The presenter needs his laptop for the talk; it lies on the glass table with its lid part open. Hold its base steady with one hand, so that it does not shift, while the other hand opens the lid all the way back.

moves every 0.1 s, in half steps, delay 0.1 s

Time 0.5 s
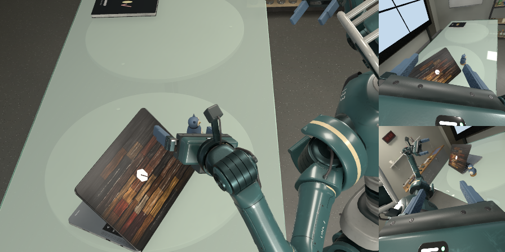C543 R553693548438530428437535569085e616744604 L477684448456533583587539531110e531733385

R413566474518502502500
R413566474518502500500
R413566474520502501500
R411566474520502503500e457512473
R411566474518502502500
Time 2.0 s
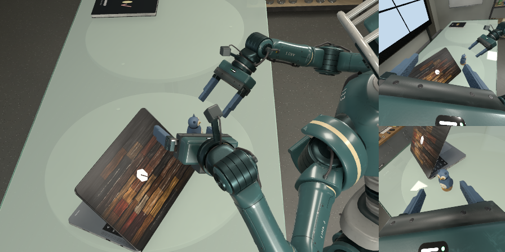C543 R490743525435556448439502579085e586749581 L477684448456533583587539531110e531733385

R474524485504502502500
R490510494
hold
hold
R496502500500500500496
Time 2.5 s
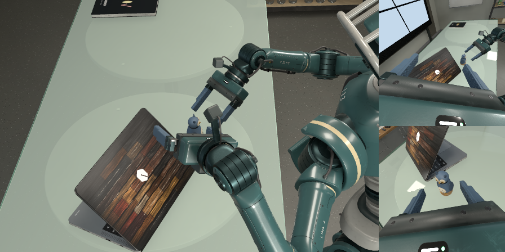C543 R487746523434556450439500579085e584750579 L477684448456533583587539531110e531733385

R482520492
R470538481498500500500
R465546477e485520466
R465540479
R469530479
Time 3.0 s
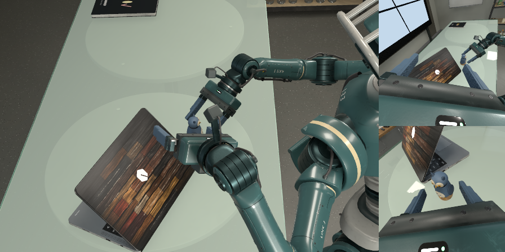C543 R480755520434556449439501579081e581752572 L477684448456533583587539531110e531733385

R473526479500500500496
R476520481
R482516486500500500496
R490508492
hold
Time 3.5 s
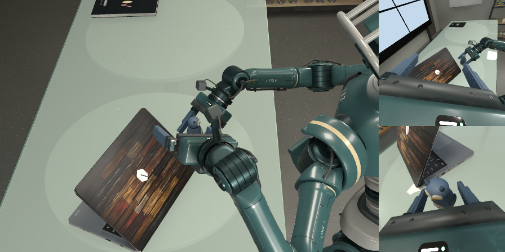C543 R475760515434556449439501579073e578752567 L477684448456533583587539531110e531733385

hold
R500500500500502500496
hold
R500500500500500500496
hold
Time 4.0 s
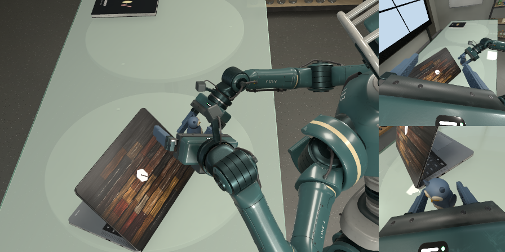C543 R475760515434556450440500580065e578752567 L477684448456533583587539531110e531733385

R500500500500500500496
hold
R500500500500500500496
hold
R500500500500500500496
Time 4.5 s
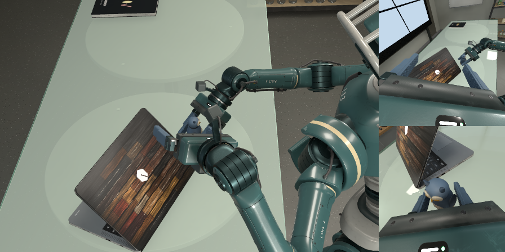C543 R474760515434556450440500580057e578752567 L477684448456533583587539531110e531733385

hold
R500500500500500500496
hold
R500500500500500500496
hold
R500498502
R498490504
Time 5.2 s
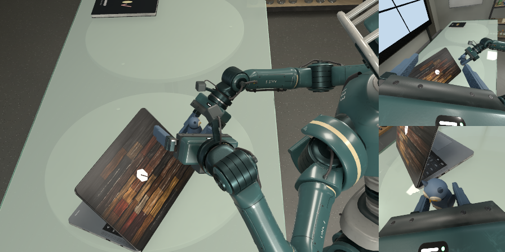C543 R475760515434556450440500580050e578752567 L477684448456533583587539531110e531733385

R496480508
R488482518
R481492528
R479498531
R479502531
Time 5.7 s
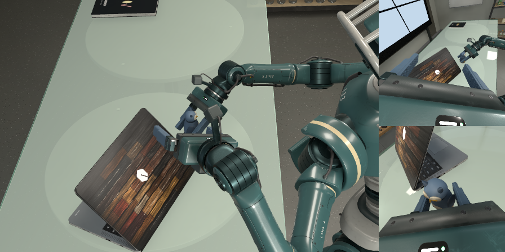C543 R471757521434556449439501580050e576749567 L477684448456533583587539531110e531733385

R485506522
R492512514
R496512506
R498512504
R500508502
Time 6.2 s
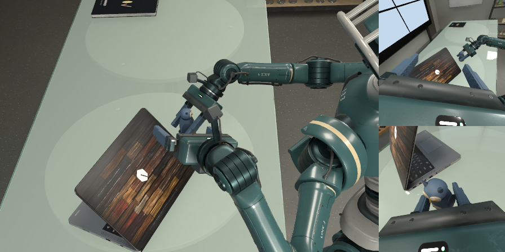C543 R469759524434556450440501580050e576749567 L477684448456533583587539531110e531733385

hold
hold
R500500500500500500540 L492500502496490498460
R500500500500500500540 L484500506492478494460
R500500500500500500540 L478500507490470492460
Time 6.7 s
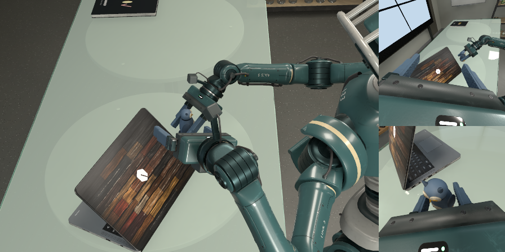C543 R469760524434556450440500580062e576749567 L475684448450536579585538536095e532730384

R500500500500500500540 L476500509488466490460
R500500500500500500538 L472502507488466490460
R502498502 L468504509488466490460
R510492508 L464504509488464490460
R520484517 L464506511488464490460
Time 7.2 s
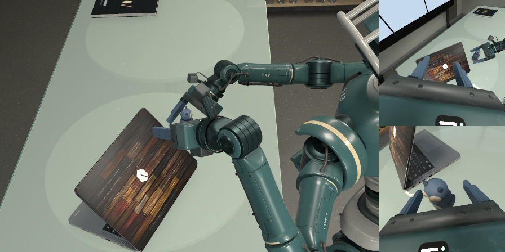C543 R470759525434556450440500580107e577749568 L467684451434549556574536557050e532718384

R531474525 L462508511488464490460
R539468529 L460508511488466492460
R543464533498498500500 L458510513488466492500
R545464531 L456510513490464490500
R554470515496498504500e533518533 L454514513490464490500
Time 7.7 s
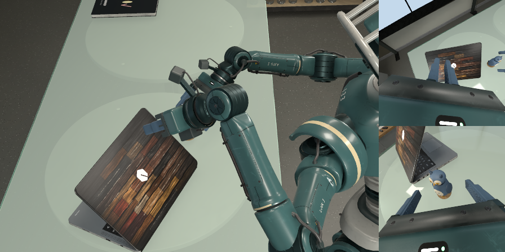C543 R480751532434555449439501579109e583749577 L457687454425561528557536574005e527702389

R560480496494496506500e537532527 L454516513490464490500
R563496472490496506500e538542517 L452516515490464490500
R561504454490496506500e536546509 L450518517490464490500
R554510439490496508500 L450522517490466490500
R544512431490494508500 L450524515490466490500
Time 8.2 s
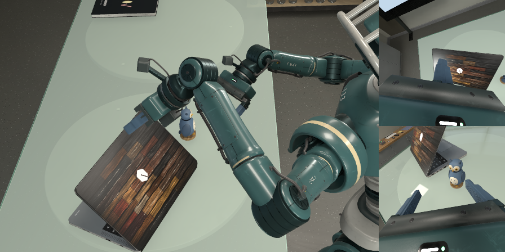C543 R495749524432547443437503578109e592760581 L444692458428569497534539585000e520684401

R526512431490494506500 L450526517490466490500
R506514430492496506500 L447530519490466490500
R480516439494498504500 L447532519490466490500
R463518447 L448534517492464490500
R453520455498498502500 L450538517492464490500
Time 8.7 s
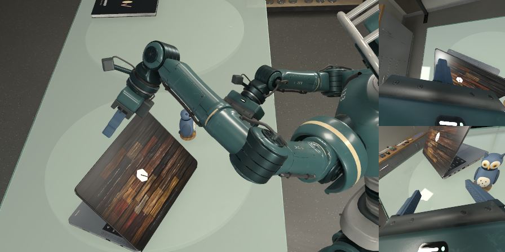C543 R494754508432541439435505576109e590765574 L430700463441575470510544589000e511670422

R453520457 L450542517492466488500
R457516461 L451544519492466488500e446506593
R463512465 L456546517492466488500e440524586
R471508471 L460552515492466488500e444534587
R475506477 L464558513494466488500
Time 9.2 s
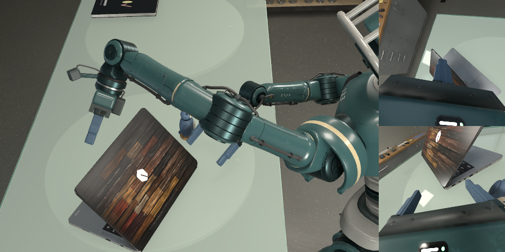C543 R484758498432540438434505575109e583763564 L418712467463577449488551585000e497673446

R476504481 L472562511494466486500
R478504481e484486486 L478566509494468486500
R479504479e482478494 L488572506494468484500
R479504479e482478492 L496574502494468484500
R482502482e486482490 L504564500494474488500
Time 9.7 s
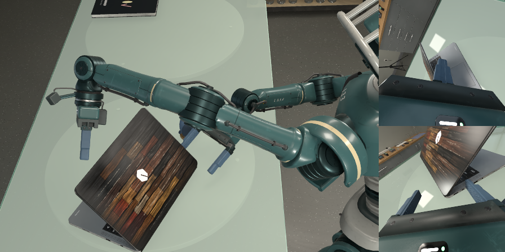C543 R478759493432540438434505575109e578759560 L414730468491577437471558576000e486690469

R486502486e490486492 L508548496496482492500
R492500492e494490496 L508524496
Re498496500 L504508498500498498500
hold
hold
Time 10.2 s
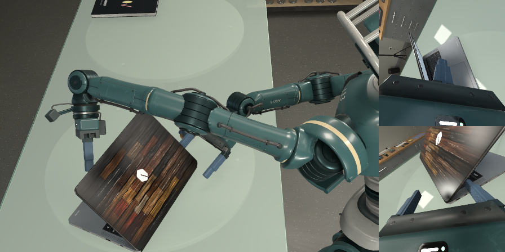C543 R476759491432540438434505575109e576757559 L415736468500576436467561572000e484695472

hold
R498506498
R494510496
R496514496
R498514498
R500516500
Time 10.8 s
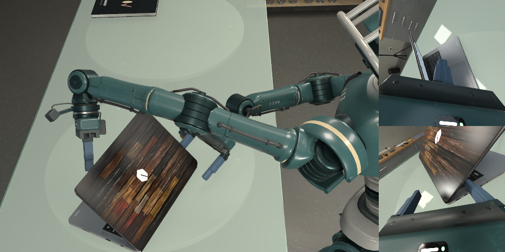C543 R475761490432539438434504575109e576758558 L415736468499576436467561572000e484695472

R500518500
R500518502
hold
R498518504
hold
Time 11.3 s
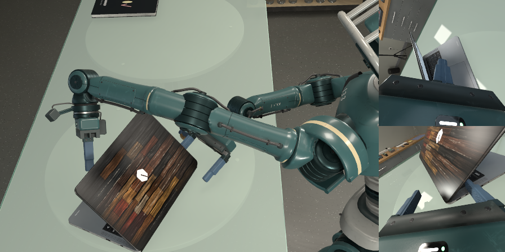C543 R475761490431538438434502575109e577758558 L415736468499576436467561572000e484695472

hold
L495504474
R500518502 L491508450
R500518500498500492500 L492508440
L493504446
R498518504 L499494460
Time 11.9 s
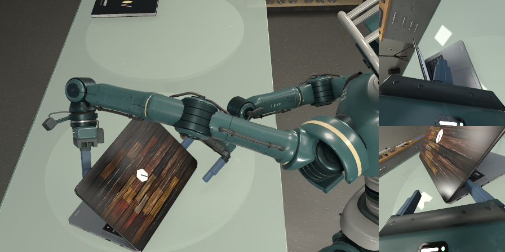C543 R475761490431537438434502575109e577759558 L414737458499577436467561572000e484693463

L505486472
L515478480500500502500
L522472483498500504500
L533460477496500508500
L543452473496500510500
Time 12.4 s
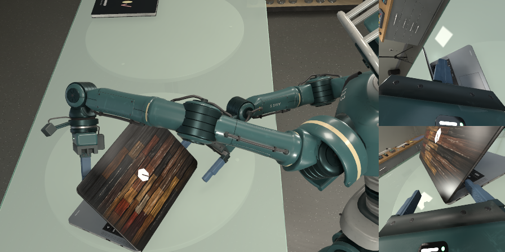C543 R475761490431537438434502575109e577759558 L418732452497576435466561572000e488685453

L553450471496500512500
L559452470496502512500e544462421
L563458468496502512500e546470417
L567462466496502514500e554468425
L569470464496502514500e564464436
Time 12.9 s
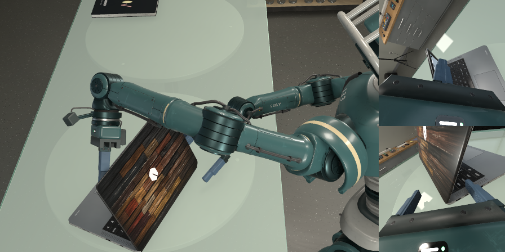C543 R475761490431537438434502575109e577758558 L432720444488573432460559570000e500674433

L571478464498502514500e564472438
L571486464498500514500e562484434
L571492464498502514500
L571500464498502514500
R500520504 L571506464500502514500
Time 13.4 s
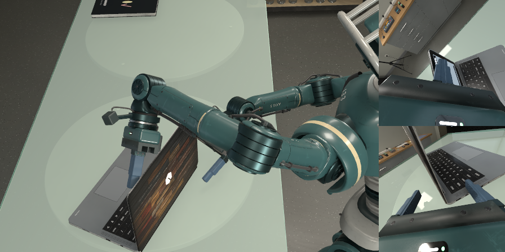C543 R475761490431537438434502575109e577759558 L451716435475568431454554570000e517671415

L569514464500502514500
L565520466500502514500
L549520475500502510500
L530514485502500506500
L512508494
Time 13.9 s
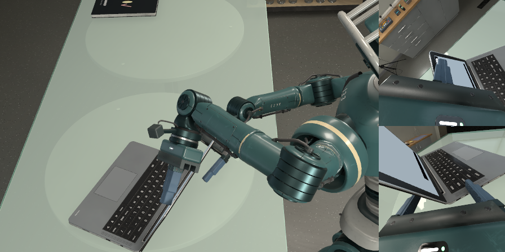C543 R475761490431537438434502575109e577759558 L466719427465565432450548572000e531673404

hold
hold
hold
hold
hold
L494500502
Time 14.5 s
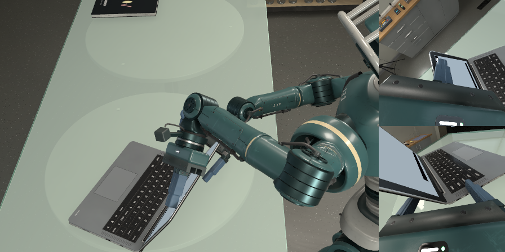C543 R475761490431537438434502575109e577759558 L468720426465565432449548572000e531673403

hold
hold
hold
hold
L502504498498502502500
L504506496
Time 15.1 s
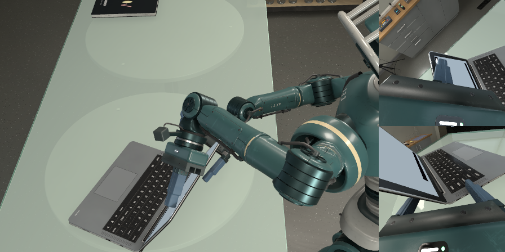C543 R475761490431537438434502575109e577759558 L467720426465564432449548572000e531673403

L506506494
L506506494500500502500
L508506494
L506506496500500502500
L506506496
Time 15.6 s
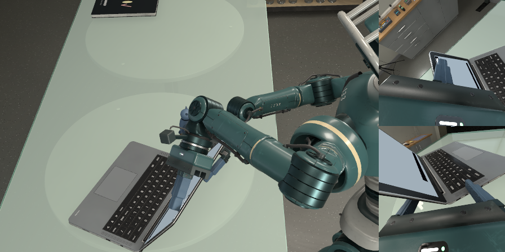C543 R475761490431537438434502575109e577759558 L470721425463563432449547572000e534674402

L504506496502500502500
L504506498
L502504498500500500500
L502504498
L502504498
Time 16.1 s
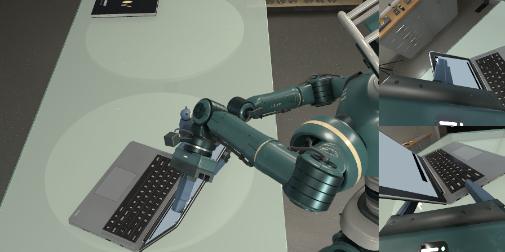C543 R475761490431537438434502575109e577759558 L471722424462563433449546572000e535674401

L504504498
L504504498
L498502500500500500500
hold
hold
